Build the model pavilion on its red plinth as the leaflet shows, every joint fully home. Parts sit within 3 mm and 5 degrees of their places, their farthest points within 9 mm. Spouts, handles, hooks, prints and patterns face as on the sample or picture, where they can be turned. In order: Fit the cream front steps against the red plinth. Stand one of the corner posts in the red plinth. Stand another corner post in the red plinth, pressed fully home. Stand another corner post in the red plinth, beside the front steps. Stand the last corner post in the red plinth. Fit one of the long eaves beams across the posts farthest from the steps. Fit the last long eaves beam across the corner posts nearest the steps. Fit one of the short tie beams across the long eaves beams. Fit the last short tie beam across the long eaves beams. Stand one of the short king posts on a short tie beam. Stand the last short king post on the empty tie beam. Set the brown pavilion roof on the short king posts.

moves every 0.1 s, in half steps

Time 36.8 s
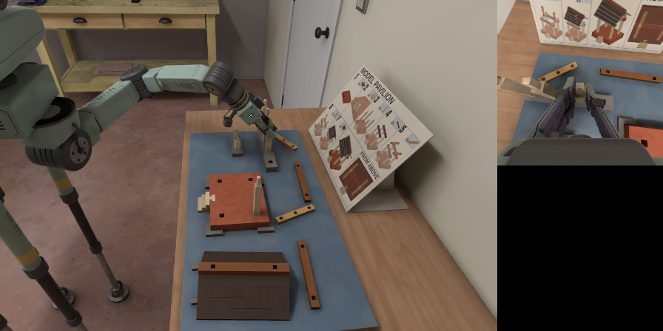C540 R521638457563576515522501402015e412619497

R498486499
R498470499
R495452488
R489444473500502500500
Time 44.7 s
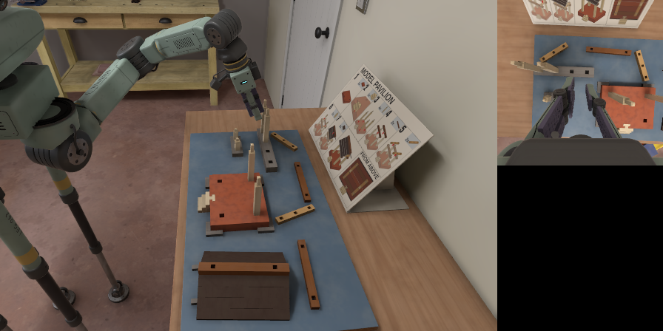C540 R509615450540591507515501401024e418594490

R510526597506496461500
R508540587505496463500
R507548573504496470500
R506544552502498478500
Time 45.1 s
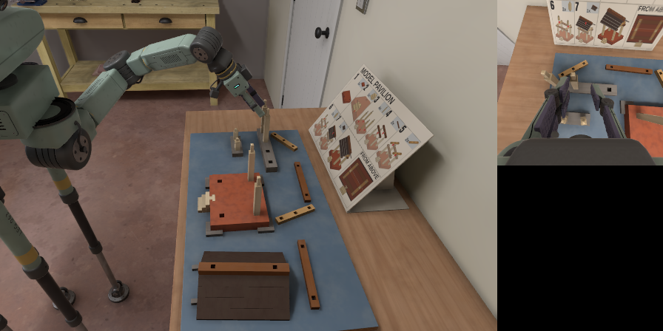C540 R511623468561579511518500402038e401609498

R503532528502500488500
R501520508
R499510502
R500506500
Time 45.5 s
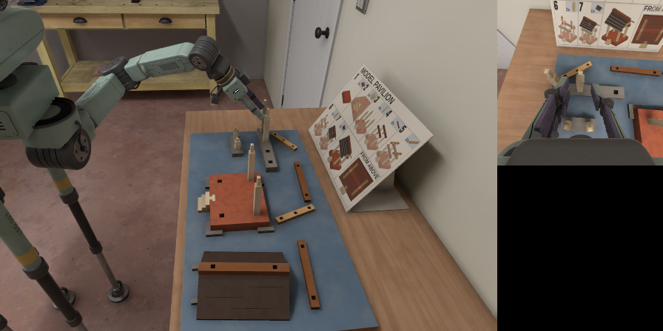C540 R511627470563577511517500402038e397614500

R500504500
hold
hold
hold
R513518503
